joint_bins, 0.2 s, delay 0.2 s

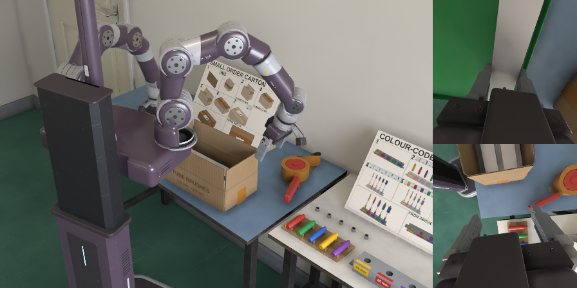R joints 56 3 58 82 18 54 -147, 277 -406 1031, 7 35 -93, 98 -21 -1, 94. L joints -1 45 54 56 -1 25 -15, 473 181 830, 0 0 -100, -29 -96 0, 48. Torso joints 807. Base. Camera -1112 -998 2014, 73 42 -54, 50 -87 0

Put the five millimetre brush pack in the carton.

128 128 128 128 128 128 128 255 112 96 127 150 127 139 104 124 128 128 128 128
